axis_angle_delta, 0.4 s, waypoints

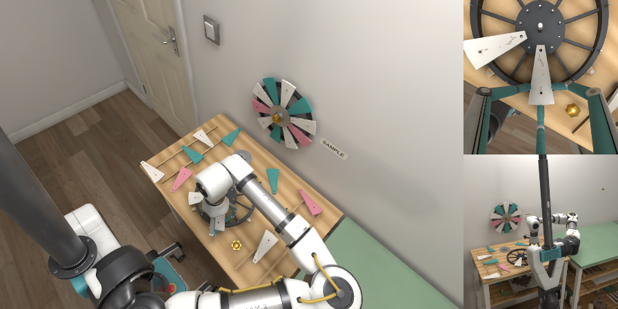R 379 -93 32, -3 -4 -100, 5 -100 4, 46, tips 0 -28 199, 26 15 199, -25 15 199. Camera 223 -313 867, 40 39 -83, 71 -71 1

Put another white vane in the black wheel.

position: 0.0 0.0 -0.7; rotation: 0.95 0.31 -0.02 0.1; gripper: 3.1; thumb: 0.0 0.7 -0.1; index: -1.1 -0.9 -0.4; middle: 1.0 -0.5 -0.3
